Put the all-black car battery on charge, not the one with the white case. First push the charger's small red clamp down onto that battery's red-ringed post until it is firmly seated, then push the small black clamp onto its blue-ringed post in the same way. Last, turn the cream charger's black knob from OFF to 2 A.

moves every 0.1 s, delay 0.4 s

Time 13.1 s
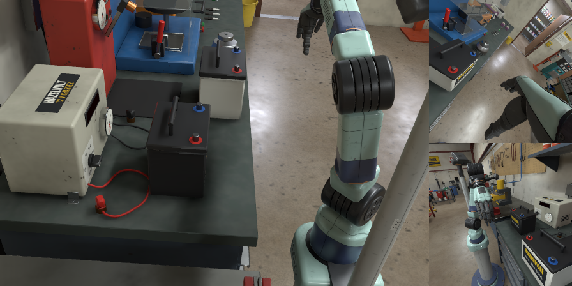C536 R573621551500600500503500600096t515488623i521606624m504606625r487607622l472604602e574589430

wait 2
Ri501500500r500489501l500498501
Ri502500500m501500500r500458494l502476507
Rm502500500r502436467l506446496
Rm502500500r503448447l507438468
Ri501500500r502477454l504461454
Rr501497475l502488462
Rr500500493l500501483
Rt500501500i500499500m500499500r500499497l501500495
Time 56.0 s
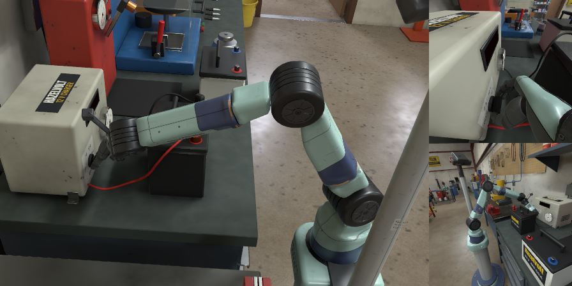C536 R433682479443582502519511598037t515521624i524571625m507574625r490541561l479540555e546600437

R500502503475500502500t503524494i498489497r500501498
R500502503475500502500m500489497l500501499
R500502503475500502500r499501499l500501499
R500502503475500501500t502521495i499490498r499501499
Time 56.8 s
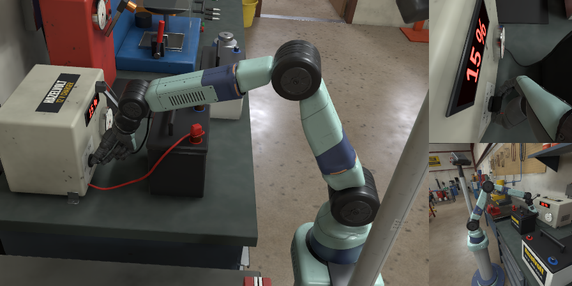C536 R433682479441570460518560578037t515521624i524571625m507573625r490542556l478542551e549597458

R500502502478500502500t502524494i498489498m500489497
R499502502481500501500t502521495i498490498m500490498
R499501501t502519496i499491498m500491498
Rt502516497i499492498m500492498
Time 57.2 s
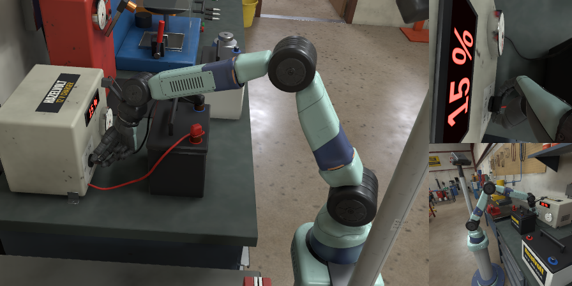C536 R433682480440556443517579559037t515520624i524571625m506573625r490543556l478542551e549599469

Rt502518496i499491498m500491498
Rt502520495i499490498m500490497
Rt503523495i499489498m500489497
Rt503524494m500488497
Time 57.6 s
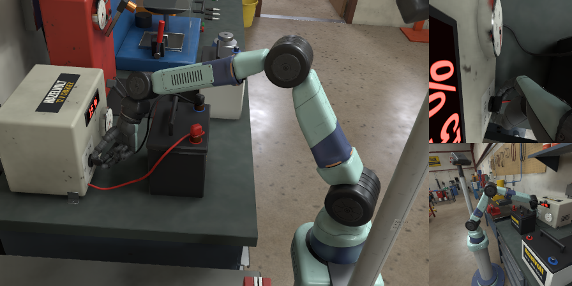C536 R433683480440543433516589543037t515521624i524572625m506574625r490543556l478542551e549601477

Rt501512498i499494499m500494499
Rt500499500i499500500m499500500
Rt500497500i500502500m500502500
Rt500496500i500504500m500504500
Rt500490500i500511500m500510500r500499502l500499501
Rt500491500i500511500m500511500r501497503l501498505
Rt500494500i500507500m500506500r500498506l500499503
Rm500501500r500499504l501498505
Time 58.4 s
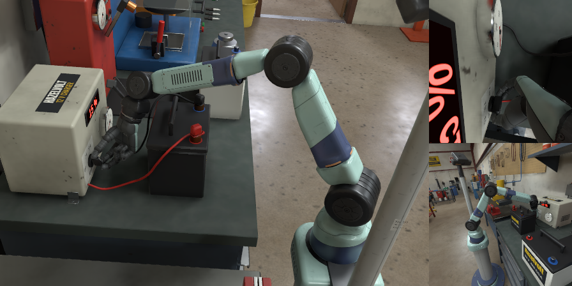C536 R433682480440543433516589542041t515518624i524574626m506576625r490543556l478542551e549602478

Rm500498500l500499504
Rr500500502
Rr500500502l501499502
R501500501r500500502l501500502
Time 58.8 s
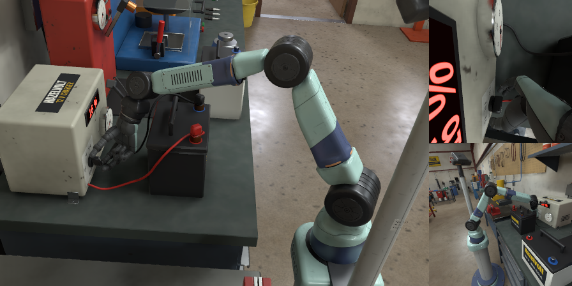C536 R433682480440543433516589542060t514510625i524584626m506585625r490540560l478541555e549602478

R502498502r500500502
R505495505r500500502
R507488508r500500502
R509480510
R509469510
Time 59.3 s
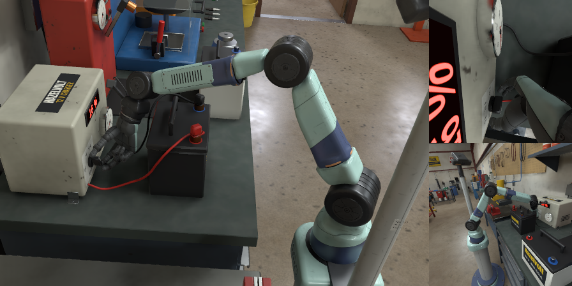C536 R433682480440543433516589542059t515510625i524584626m506584625r490540563l479539559e549602478

R508457509
R506448507
R505442506
R505442506
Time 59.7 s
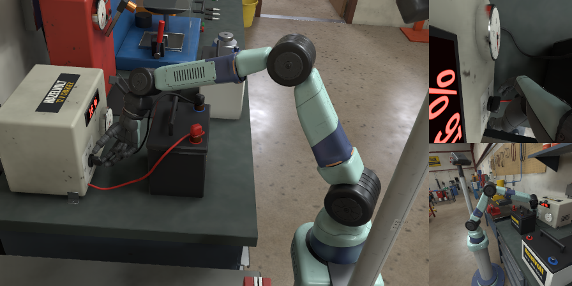C536 R435679482440543433516589542059t515510625i524584626m506584625r490540566l479539560e551600478

R505443506
R504451505
R503461504
R502475502
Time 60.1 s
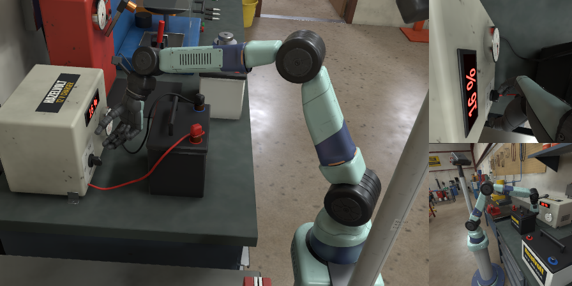C536 R437665484440543433516589542059t515510625i524584626m506584625r490540566l479539560e555597476

R501487501
hold
hold
hold
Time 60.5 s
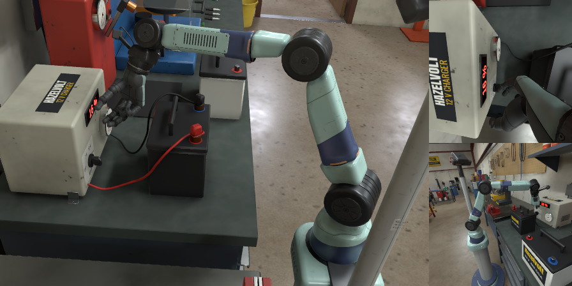C536 R439648486440543433516589542059t515510625i524584626m506584625r490540566l479539560e558596475

hold
hold
hold
hold
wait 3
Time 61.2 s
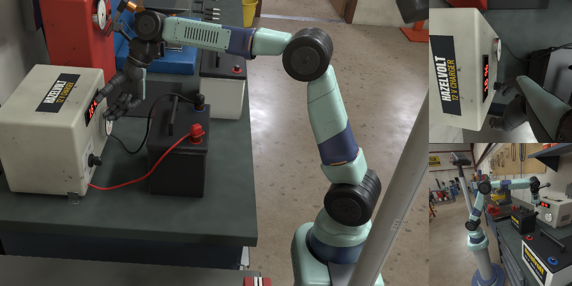C536 R439645486440543433516589542059t515510625i524584626m506584625r490540566l479539560e558595475

hold
hold
hold
hold
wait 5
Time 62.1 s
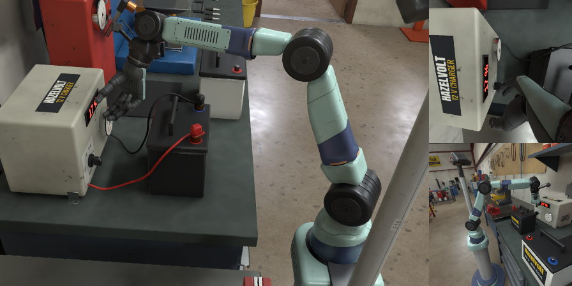C536 R439645486440543433516589542059t515510625i524584626m506584625r490540566l479539560e558595475

done
